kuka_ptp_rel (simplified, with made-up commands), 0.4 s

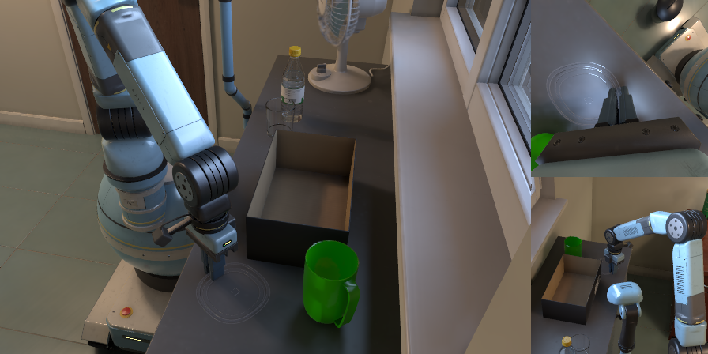R joints -20 24 26 108 -13 50 -90, 613 384 17, 1 0 -100, -61 -79 -1, 9. Camera 1160 586 693, -77 -15 -62, -20 98 1

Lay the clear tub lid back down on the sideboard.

PTP_REL {A1 0.10, A2 -0.11, A3 0.06, A4 0.22, A5 0.05, A6 -0.44, A7 -0.02}
GRIP(26.5)
